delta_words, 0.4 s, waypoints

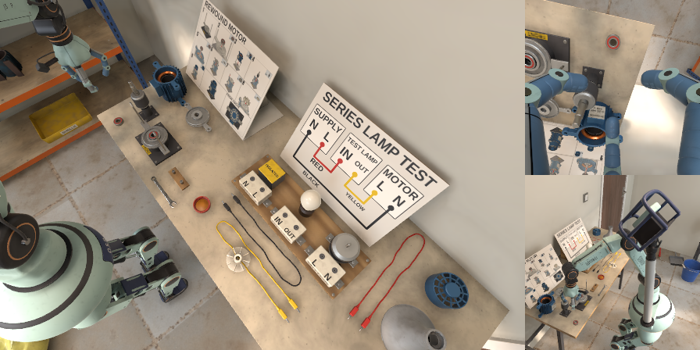R -538 664 648, 2 100 -2, -35 2 93, 65, tips 0 -37 140, 36 21 143, -37 21 143. Base. Camera 865, 0 90 43, 100 0 0

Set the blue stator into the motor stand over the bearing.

R right 119 up 7 away 85 cw 2 open 56t500468507i523513503m477513503 B500500500
